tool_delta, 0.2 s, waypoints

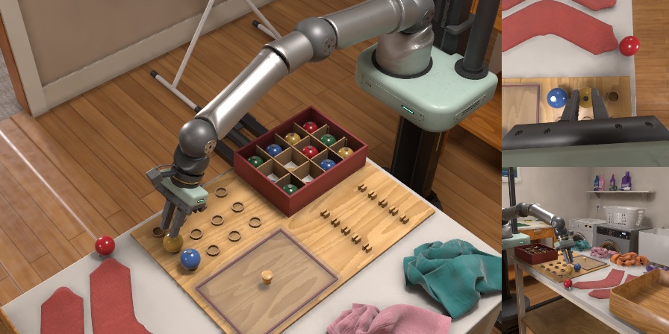R -186 1188 978, -31 90 -31, -70 0 71, 20. Base. Camera 1275, -1 72 70, 100 1 0

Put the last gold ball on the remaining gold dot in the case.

R494500512500500500500
